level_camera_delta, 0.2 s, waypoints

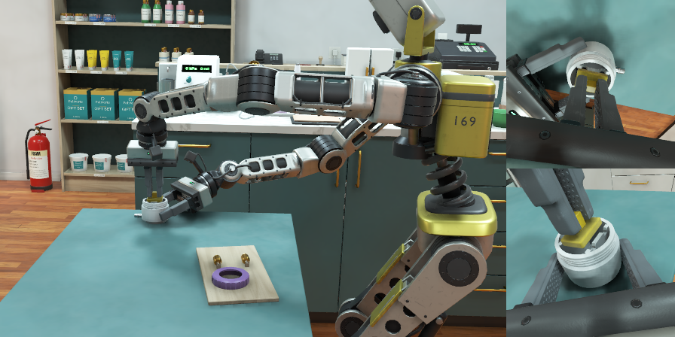R -216 469 1387, -78 31 -55, -58 0 82, 64. L -222 417 1379, 0 99 17, -100 0 -1, 11. Base. Camera 493, 1 25 97, 100 -3 0

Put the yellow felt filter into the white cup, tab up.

R500500500500500500490 L500504499498500500489 B500500500
